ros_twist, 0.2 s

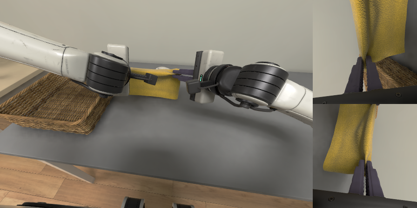R 531 -31 946, 79 46 -41, 46 0 89, 5. L 542 167 945, 87 22 -45, -46 0 -89, 8. Base. Head 6 46. Camera 150 8 1170, 69 7 -72, 10 -100 0

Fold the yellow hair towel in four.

right_twist: {linear: {x: -0.043, y: 0.002, z: 0.007}, angular: {x: 0.02, y: 0.27, z: 0.01}}
right_gripper: {position: 0.000}
left_twist: {linear: {x: -0.044, y: 0.004, z: 0.007}, angular: {x: 0.01, y: 0.28, z: -0.01}}
left_gripper: {position: 0.005}
cmd_vel: {linear: {x: 0.000, y: 0.000}, angular: {z: 0.00}}
head: {pan: 0.00, tilt: 0.00}
